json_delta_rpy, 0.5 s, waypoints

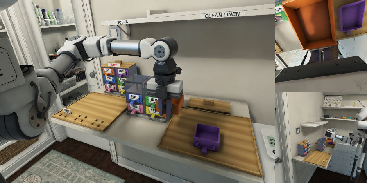R 562 -255 140, 1 0 -100, 0 -100 0, 15. Base. Camera 89 -408 456, 80 43 -42, 45 -89 -8

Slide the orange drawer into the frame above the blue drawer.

{"arm": {"position": {"x": -13.4, "y": 116.3, "z": 10.0}, "rotation": {"roll": 0.1, "pitch": 0.3, "yaw": 0.0}, "grip": 0.00}, "base": {"forward": 0.1, "left": 0.0, "turn_left": 0.0}}
